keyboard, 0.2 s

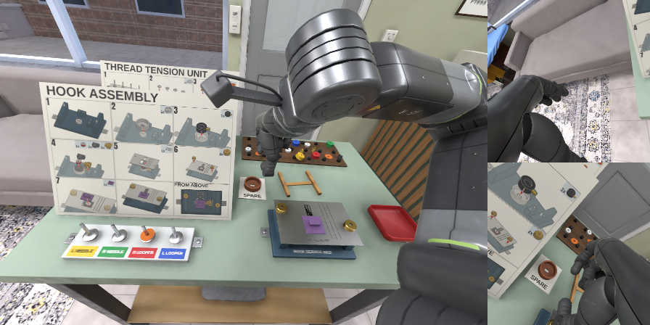R 56 234 282, -1 100 0, -8 0 100, 21, tips 16 22 106, 17 72 108, 6 44 74, -10 40 66, -21 39 59. L -490 104 36, 0 100 0, 48 0 -88, 96, tips 15 12 123, 21 -106 124, 4 -106 125, -13 -107 122, -28 -104 102. Base. Head -29 32. Camera 416, 5 64 76, 100 -8 0

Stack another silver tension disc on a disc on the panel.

R> d44 r6 w36 e2 L> d1
